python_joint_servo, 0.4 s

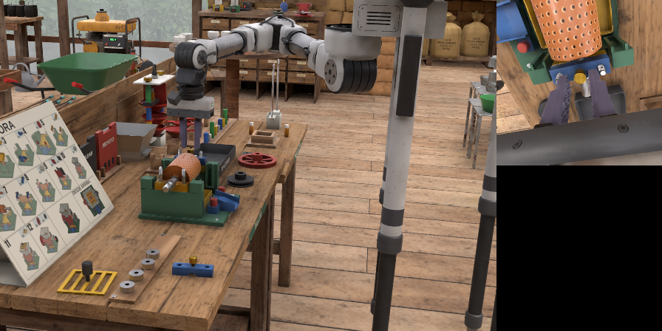R joints 58 98 -91 126 -84 84 -23, 630 36 946, 0 1 -100, 100 0 0, 23. Torso joints 668. Base. Camera 191 1586 1399, 17 -94 -30, -98 -19 2
arm.servo_j([1.014, 1.712, -1.582, 2.195, -1.463, 1.468, -0.399])
arm.gripper.move(0.023)
torso.move(0.668)
base.move(0.000, 0.000, 0.000)

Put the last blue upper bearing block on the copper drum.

arm.servo_j([0.793, 1.759, -1.540, 2.212, -1.406, 1.472, -0.173])
arm.gripper.move(0.030)
